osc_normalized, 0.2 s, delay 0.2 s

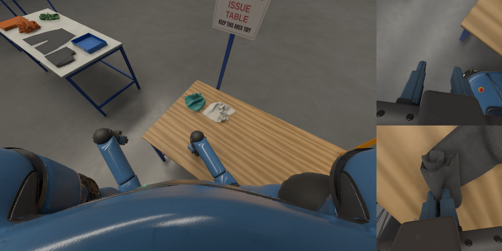R 382 -50 52, 0 -1 -100, 57 -82 1, 10. L 400 403 192, 32 15 -93, -15 -97 -21, 42. Base. Head 0 60. Camera 97 0 898, 50 0 -87, 0 -100 0

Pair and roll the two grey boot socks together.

[0.032, -0.030, 0.019, 0.150, 0.112, 0.064, 0.89, 0.000, 0.000, 0.000, 0.000, 0.000, 0.000, 0.10, 0.000, 0.000, 0.000, 0.000, 0.000]
